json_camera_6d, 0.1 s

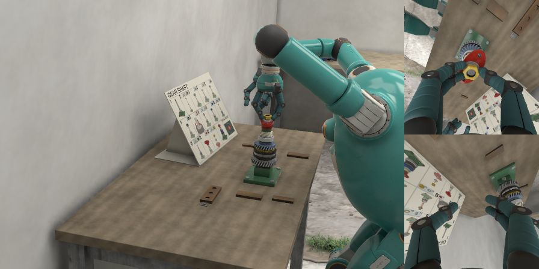R 201 -122 2139, -38 90 -20, 71 14 -69, 50, tips 0 -34 145, 12 33 146, -12 34 147. L 226 -66 1893, -3 95 31, -98 3 -18, 22, tips 0 21 146, 12 -18 146, -12 -19 146. Camera 766, 3 -95 -32
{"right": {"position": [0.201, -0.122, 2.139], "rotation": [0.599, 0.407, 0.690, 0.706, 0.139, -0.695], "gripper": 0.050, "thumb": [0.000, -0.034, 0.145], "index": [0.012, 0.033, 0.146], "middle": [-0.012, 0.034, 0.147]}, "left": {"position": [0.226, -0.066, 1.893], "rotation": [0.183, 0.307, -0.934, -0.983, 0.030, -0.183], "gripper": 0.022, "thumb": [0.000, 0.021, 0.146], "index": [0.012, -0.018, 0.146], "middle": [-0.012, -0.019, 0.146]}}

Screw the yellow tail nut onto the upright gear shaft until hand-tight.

{"right": {"position": [0.201, -0.122, 2.140], "rotation": [0.599, 0.407, 0.690, 0.706, 0.139, -0.695], "gripper": 0.051, "thumb": [0.000, -0.034, 0.145], "index": [0.012, 0.033, 0.147], "middle": [-0.012, 0.034, 0.147]}, "left": {"position": [0.226, -0.067, 1.895], "rotation": [-0.305, 0.290, -0.907, -0.952, -0.124, 0.280], "gripper": 0.004, "thumb": [0.000, 0.006, 0.140], "index": [0.012, -0.008, 0.143], "middle": [-0.012, -0.009, 0.142]}}
